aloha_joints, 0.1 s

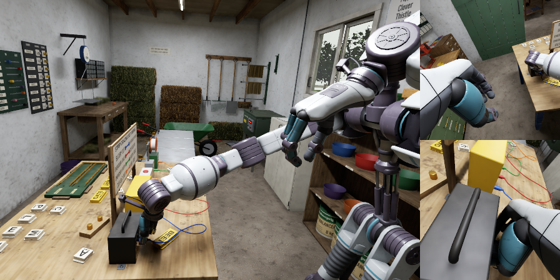R joints 76 -1 -68 41 33 -97 143, 867 -6 33, 22 17 -96, -17 -96 -21, 0, tips 21 44 132, 28 69 136, 9 56 79. L joints 99 80 -58 141 79 -90 77, 473 290 490, 5 -18 -98, -96 -26 0, 23, tips 21 -36 153, 30 -80 155, 6 -80 154. Torso joints 545. Base. Camera 729 751 643, -11 -96 -26, -99 10 6
[1.731, 1.401, -1.007, 2.456, 1.374, -1.574, 1.345, 0.20, 0.021, -0.036, 0.153, 0.030, -0.080, 0.155, 0.006, -0.080, 0.154, 1.324, -0.010, -1.188, 0.714, 0.580, -1.685, 2.491, 0.00, 0.021, 0.044, 0.132, 0.028, 0.069, 0.136, 0.009, 0.056, 0.079, 0.545, 0.000, 0.000, 0.000]

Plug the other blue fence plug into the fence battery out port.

[1.727, 1.399, -1.011, 2.451, 1.370, -1.572, 1.343, 0.20, 0.022, -0.036, 0.153, 0.030, -0.080, 0.155, 0.006, -0.080, 0.154, 1.331, -0.025, -1.188, 0.674, 0.580, -1.667, 2.473, 0.00, 0.028, 0.067, 0.119, 0.033, 0.045, 0.119, 0.009, 0.056, 0.078, 0.545, 0.000, 0.000, 0.000]
